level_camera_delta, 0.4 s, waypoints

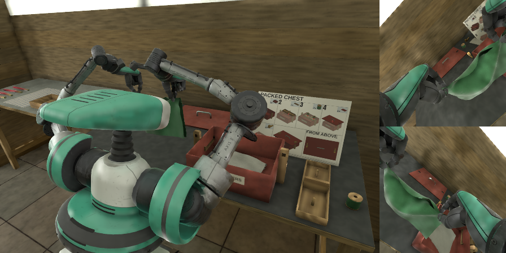R -84 331 878, 5 99 14, 35 -15 92, 0, tips 16 42 123, 16 59 124, 6 44 65, -10 42 58, -22 41 52. L -253 330 984, 9 99 10, -65 13 -75, 0, tips 15 -39 123, 16 -54 124, 7 -44 66, -10 -42 58, -21 -41 53. Base. Camera 1499, -3 47 88, 100 6 0

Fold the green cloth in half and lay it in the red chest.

R591498454500498499500t500501500i500498499m500500499r500500500l500500500 L589498451501498499500t500497499i500503499m500500500r500499500l500500500 B500500500
